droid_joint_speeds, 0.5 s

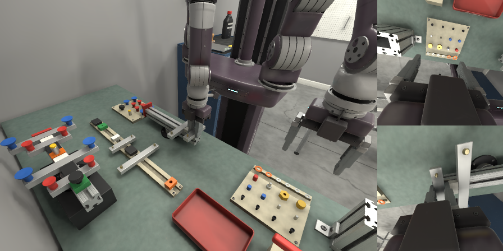R joints -41 25 33 107 -2 14 41, 307 22 81, 1 0 -100, 2 -100 0, 23. L joints 35 8 21 115 0 36 -34, 320 371 218, 0 1 -100, 0 -100 -1, 94. Torso joints 738. Base. Camera 710 333 501, -60 -51 -61, -66 75 3

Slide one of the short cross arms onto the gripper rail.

[0.01, 0.00, 0.01, 0.01, -0.06, 0.00, 0.05, 0.59, 0.00, 0.00, 0.00, 0.00, 0.00, 0.00, 0.00, 0.00, 0.000, 0.000, 0.000, 0.000]
